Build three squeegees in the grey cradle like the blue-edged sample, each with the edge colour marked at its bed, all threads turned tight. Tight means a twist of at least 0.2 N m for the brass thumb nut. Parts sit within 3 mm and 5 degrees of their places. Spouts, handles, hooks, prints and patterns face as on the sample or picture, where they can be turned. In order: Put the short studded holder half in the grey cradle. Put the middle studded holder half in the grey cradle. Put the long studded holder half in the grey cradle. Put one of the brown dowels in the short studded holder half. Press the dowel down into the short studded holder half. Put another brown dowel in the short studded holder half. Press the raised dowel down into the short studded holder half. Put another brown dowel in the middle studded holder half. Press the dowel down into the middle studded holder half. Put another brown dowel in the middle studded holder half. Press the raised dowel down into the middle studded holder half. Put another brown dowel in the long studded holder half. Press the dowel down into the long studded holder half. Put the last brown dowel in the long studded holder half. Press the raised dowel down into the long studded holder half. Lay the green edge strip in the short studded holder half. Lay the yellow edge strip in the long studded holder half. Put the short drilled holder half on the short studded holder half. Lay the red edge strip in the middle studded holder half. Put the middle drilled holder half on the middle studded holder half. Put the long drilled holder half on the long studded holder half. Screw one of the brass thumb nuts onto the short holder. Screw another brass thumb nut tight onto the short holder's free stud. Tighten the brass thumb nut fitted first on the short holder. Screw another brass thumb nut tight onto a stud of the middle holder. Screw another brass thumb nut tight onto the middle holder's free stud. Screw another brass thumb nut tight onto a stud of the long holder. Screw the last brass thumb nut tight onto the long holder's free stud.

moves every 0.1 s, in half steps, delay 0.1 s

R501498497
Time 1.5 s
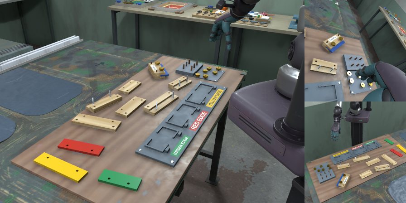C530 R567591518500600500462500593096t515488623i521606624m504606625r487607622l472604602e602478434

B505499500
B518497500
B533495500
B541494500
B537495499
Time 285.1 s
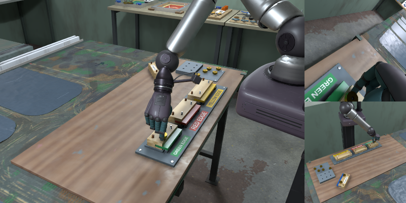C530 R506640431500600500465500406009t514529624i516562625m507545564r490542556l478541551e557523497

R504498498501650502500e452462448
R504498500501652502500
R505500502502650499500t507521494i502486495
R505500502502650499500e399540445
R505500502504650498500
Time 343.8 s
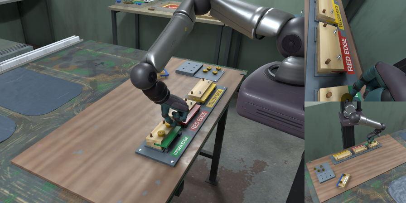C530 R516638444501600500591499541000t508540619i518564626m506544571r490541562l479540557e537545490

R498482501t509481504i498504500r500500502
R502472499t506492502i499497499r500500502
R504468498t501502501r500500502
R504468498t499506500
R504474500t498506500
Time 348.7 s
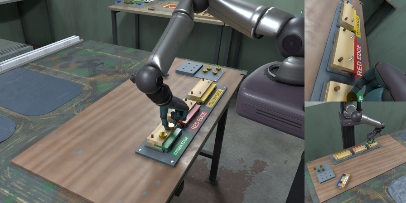C530 R514639444500600500577500564011t515528624i515563625m507544568r490540560l480539555e535543488

Rm500500497r500501497
Rm500500497l500501499
Rt502513497i502489497m500501498r499501499
Rt502521493i503481493r499502500
R502498499500502500500t503526491i504477491r499502499l500501499
R502498499500516500500t503526491i504476491
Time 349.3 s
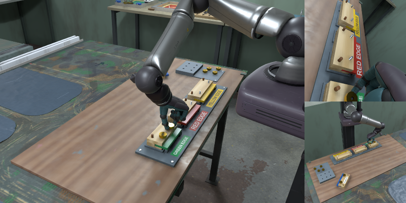C530 R514639444500600500578500563010t515529624i515563625m507545563r490542557l479540552e535543488

R503498501500534500500i504476490m500500499l500501499
R503498501500548500500e517514519
R503498501500554500500t503520494i504481493
R502498499500556500500
R502498499500554500500t506520493
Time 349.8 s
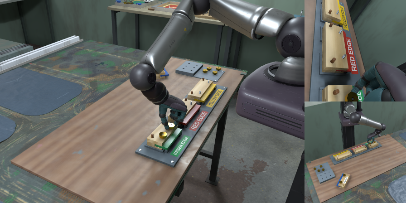C530 R514639445500600500591500541009t511529624i516563625m507545563r490543556l478541551e536545490

R502498499498550501500t508525491i503477490
R503498501498546501500t509522493i502479492
R503498501498544501500t510526490i502475489
R503498501500542500500t511530488i502471487e520512517
R503498501501542502500t513535485i504468484
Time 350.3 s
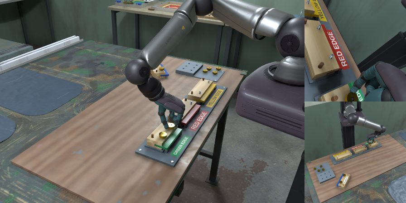C530 R514639444500600500600500509008t510530623i518562625m507545563r490543556l478541551e540546493

R502498499500540500500t514538481i506465481
R502498499500540500500t515542478i507462478
R502498499500540500500
R502498499500542500500
R502498499498540501500t516542478
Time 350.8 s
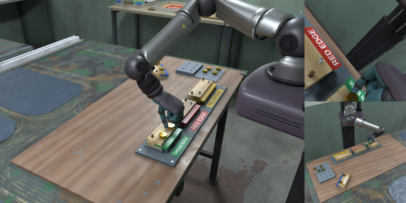C530 R514639445500600500598500482007t509531623i517562625m507545562r490543556l478541551e544548497

R502498499498534501500
R502498499499526503500
R502498499501520502500t518542477
R500498500500516500500
R500498500500514500500
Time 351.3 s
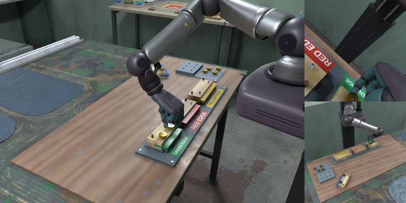C530 R514639444500600500593500463007t509531623i517562625m507545562r490543556l478541551e548548500

R502498499500514500500
R502498499500514500500e512506508
R502498499500514500500t519542477i507462479
R502498499500516500500
R502498499501516502500
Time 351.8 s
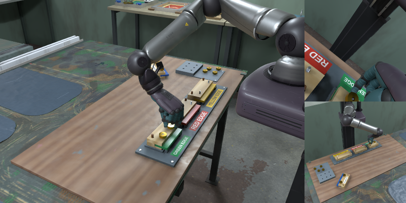C530 R514639444500600500589500455007t509531623i517562625m507545562r490543556l478541551e550549501

R502498499501516502500t520542476i507463479
R502498499501514502500
R502498499500510500500
hold
hold
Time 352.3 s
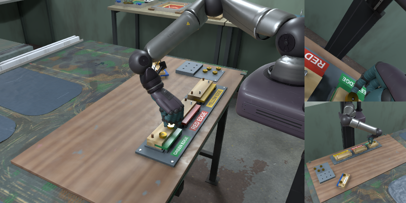C530 R514639444500600500585500448007t510531623i517562625m507545562r490543556l478541551e552549502

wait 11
R502498499t512523492i502479492
R502498499498498501500t500501500i500499500
R501498497498494501500t500498500i500502500
R501498497500486500500t500497500i501504500
R501500497500472500500t503492500i500507500m500499503r500499502l500499501
R502500499501458502500t505492500i500508500m500499507r500498504l501497503
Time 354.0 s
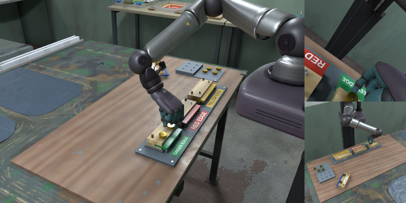C530 R514639444500600500587500450012t509528624i516565625m507545562r490543556l478541551e551549502

R502500499501448502500t505496500i499504500m500499509r500499503l501498505
R504498498500444500500i499500500r500499506l500499503
R502498499500442500500m499500505l500500502
R502498499500446500500t501501501r500499505l500500502e466498475
R502498499500460500500r500500502
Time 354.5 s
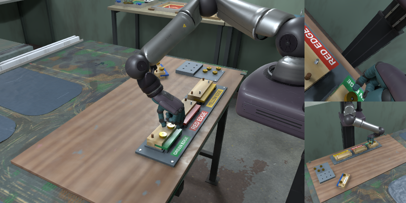C530 R514640444500600500598500481020t514522624i515571625m507543572r490541563l478539556e545548497

Rm500500501r500500502l501500502
Rl501500502
hold
Rl500500502
Rl500500501
Rt500506500i500496500
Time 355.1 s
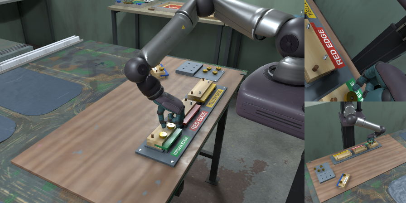C530 R514639444500600500600500499019t515523625i515571625m506543574r490540566l479539559e542548495

hold
Rt500506500i500496500
Rt500502500i500496500
Rt500500499i500496500
Ri500496500
Rt500505499i500497499
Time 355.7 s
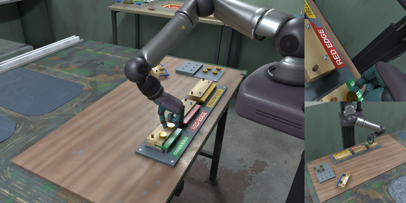C530 R514639444500600500600500498012t515527624i516565626m506543574r490540566l478539559e542548495

Rt501513497i501492497m500500498r500500498l501501498
Ri501492497m500500497r500500497
Ri501492498m500500497l501501497
R504498500500502500500i501491498m500500497r500500497
R504498500500508500500t501511497m500500497r500500497l500500498
R504498500500510500500t501512497i501490497m500500497l500500498
Rm500500497r500500497l500500498
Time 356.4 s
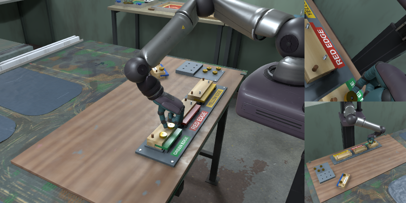C530 R514639444500600500600500497010t515529624i515564625m506543570r490540562l479540556e542548495

Rt501513497m500500497l500501498
R502500499500502500500i502490497m500500497r500501497l500501498
Rm500500497r500501497l500501498
Rl500501498
Rt502517495i502486496m500501498r500501499
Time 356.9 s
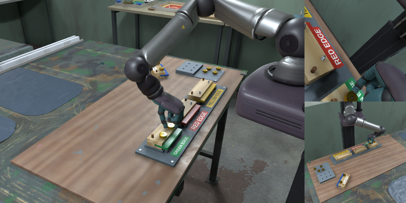C530 R514640444500600500600500493010t514529624i516564625m506544565r490541558l478541552e543548496

Rt504527490i504476491m500501500
R503498501500504500500t505534485i505470486m500501500r500501499
R503498501501520502500t505535485i505469485m500501500
R503498503501536502500t505538482i504465481r500501499
R503498501500544500500t506540480i507463479m500500499
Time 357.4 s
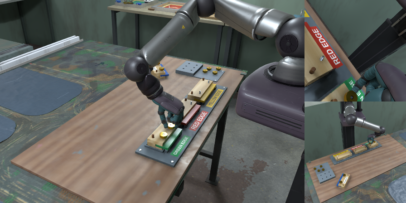C530 R514640444500600500599500488009t515531624i515563625m506545564r490542556l478542551e543548496

R502498499500542500500i508463480
R502498499500538500500t507534485i505469486m500500499l500500499e525512518
R502498499500534500500t508527490i503477491m500501498r499501498l500501499
R504498498500534500500t510525491i503478492m500501499r499501499
R504498498500534500500t511530488i505474489
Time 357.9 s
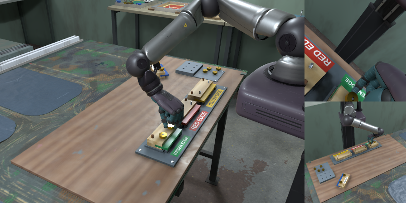C530 R514639444500600500592500462009t510530624i515563625m506546562r490543555l478542550e548549500

R502498499500534500500t512534485i506470486l501499500
R503498501498532501500t513538482i507467483m500499501
R503498501498524501500t514541479i507464480
Rt516543477i508463478
R502498499
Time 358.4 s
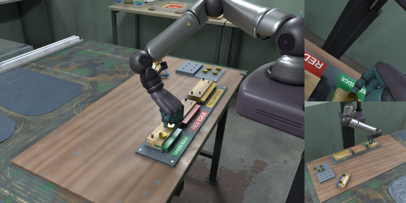C530 R514640444500600500583500444007t508531623i517562625m507545562r489544555l478542550e553550503

hold
hold
Rt518543476i507464479
hold
Rt519543476
hold
hold
Rt520543476
hold
hold
Rt520544476i507464480
Rt521544475
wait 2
R503498501500500500500t512524491i502480492
R503498501500498500500t499500500i500499500
R502498499501492502500t500498500i501502500
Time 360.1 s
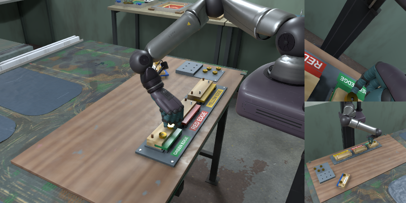C530 R514640444500600500582500443008t509531624i516562624m507545562r489544555l478542550e553550503

R502500499501486502500t501497500i501504500
R502500499500470500500t503491500i500508500m500499503r500499502l500499501
R502500499500454500500t506492500i499509500m500499507r500498506l500499503
R502500499500442500500t505496501i499504501m500499508r500498504l501498506
R500498500500438500500t504500501i499500501m500500506r500498506l501499504
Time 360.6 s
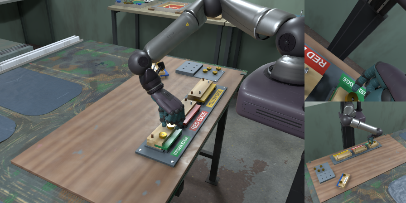C530 R514640444500600500590500456020t511522624i516570625m507544566r490542557l478541551e550549501

R500498500502436499500t502502500m500500505r500499505
R502498499502438499500t501502500r500499505l500500502
R502498499500454500500r500500502
Rr500500502
Rm500500501l501500502
